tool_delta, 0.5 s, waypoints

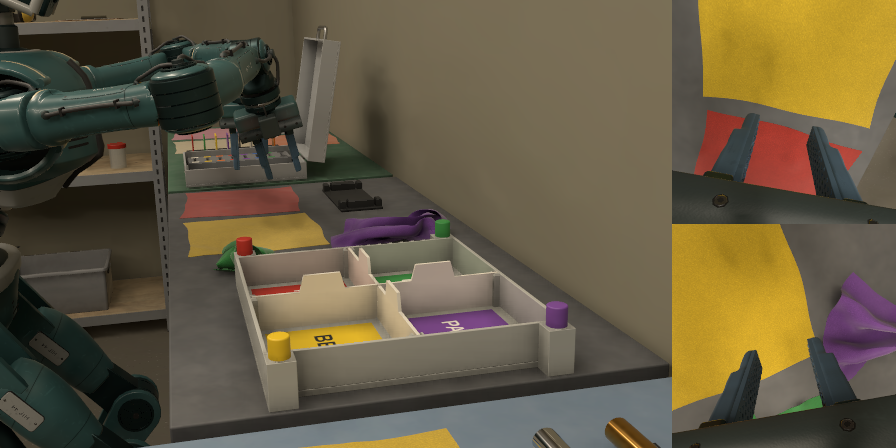R -106 264 1428, 20 95 25, 97 -23 10, 42. L -181 280 1582, -1 100 1, -98 -1 -19, 43. Base. Camera 401, -1 25 97, 100 4 0

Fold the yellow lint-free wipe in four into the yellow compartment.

R471458478528477492500 L500500500500500500500 B500500500
